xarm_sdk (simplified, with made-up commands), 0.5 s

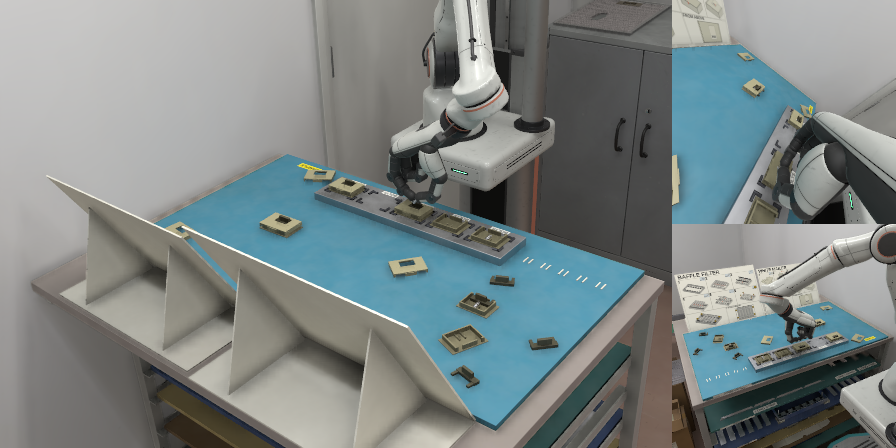R 473 195 64, 1 -1 -100, 1 -100 1, 0, tips 24 54 154, 26 76 156, 10 63 92, -14 61 82, -31 58 74. Base. Camera 1700 1137 904, -63 -60 -50, -66 75 -7
arm.set_servo_cartesian([472.9, 194.8, 64.3, 179.5, -0.7, 0.4])
arm.set_gripper_position(0)
arm.move_thumb(24.3, 54.3, 154.4)
arm.move_index(26.4, 75.5, 156.5)
arm.move_middle(9.5, 63.3, 91.6)
arm.move_ring(-14.0, 60.5, 81.7)
arm.move_little(-30.7, 58.3, 74.3)
base.move(0.0, 0.0, 0.0)

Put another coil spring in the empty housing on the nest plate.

arm.set_servo_cartesian([455.4, 270.6, 48.9, 180.2, -0.2, 0.5])
arm.move_thumb(24.8, 57.5, 153.2)
arm.move_index(27.5, 72.1, 155.0)
arm.move_middle(9.5, 62.6, 91.4)
arm.move_ring(-14.4, 60.1, 81.9)
arm.move_little(-30.0, 58.2, 74.8)
base.move(-0.1, 0.1, 0.0)
